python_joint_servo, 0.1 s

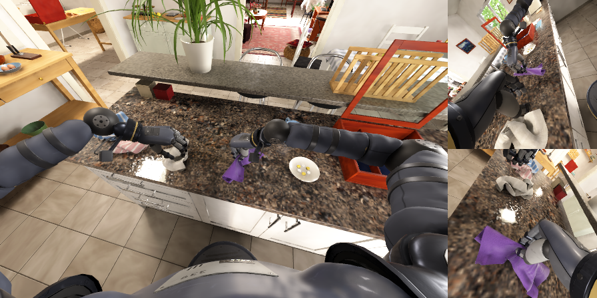R joints 67 51 -83 118 61 -52 20, 471 -97 42, 1 1 -100, 62 78 1, 0, tips 16 37 123, 21 51 126, 3 47 124, -12 46 120, -28 49 109. L joints 66 60 -70 113 113 -53 -46, 447 127 123, 2 -24 -97, -7 97 -25, 25, tips 15 -27 125, 21 -67 126, 4 -67 126, -12 -68 122, -27 -69 109. Torso joints 751. Base. Head -6 52. Camera 125 -7 546, 62 -6 -78, -10 -100 0
right.servo_j([1.172, 0.883, -1.443, 2.060, 1.057, -0.900, 0.342])
right.gripper.move(0.000)
right.move_thumb(0.016, 0.037, 0.123)
right.move_index(0.021, 0.051, 0.126)
right.move_middle(0.003, 0.047, 0.124)
right.move_ring(-0.012, 0.046, 0.120)
right.move_little(-0.028, 0.049, 0.109)
left.servo_j([1.148, 1.052, -1.227, 1.972, 1.967, -0.924, -0.807])
left.gripper.move(0.025)
left.move_thumb(0.015, -0.027, 0.125)
left.move_index(0.021, -0.067, 0.126)
left.move_middle(0.004, -0.067, 0.126)
left.move_ring(-0.012, -0.068, 0.122)
left.move_little(-0.027, -0.069, 0.109)
torso.move(0.751)
base.move(0.000, 0.000, 0.000)
head.move(-0.099, 0.902)

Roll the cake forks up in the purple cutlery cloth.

right.move_thumb(0.019, 0.064, 0.111)
right.move_index(0.020, 0.032, 0.118)
right.move_middle(0.005, 0.039, 0.120)
right.move_little(-0.028, 0.048, 0.109)
